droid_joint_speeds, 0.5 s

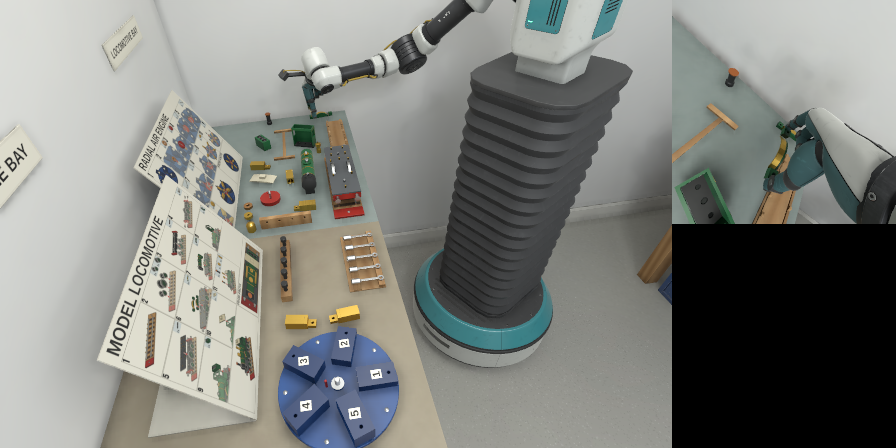R joints 13 42 76 4 -100 99, 352 -625 936, -1 0 -100, -38 -92 0, 58, tips 15 -2 125, 15 98 126, 6 45 63, -10 42 56, -22 41 51. Torso joints 449. Base. Camera 1033 491 1553, -41 -62 -67, -79 61 -8

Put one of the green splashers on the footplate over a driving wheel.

[-0.23, 0.27, 0.58, 0.44, -0.05, -0.33, 0.55, 0.000, 0.000, 0.000, 0.000, 0.000, 0.000, 0.000, 0.000, 0.000, 0.000, 0.000, 0.000, 0.000, 0.000, 0.000, 0.000, 0.000, 0.000, 0.000]
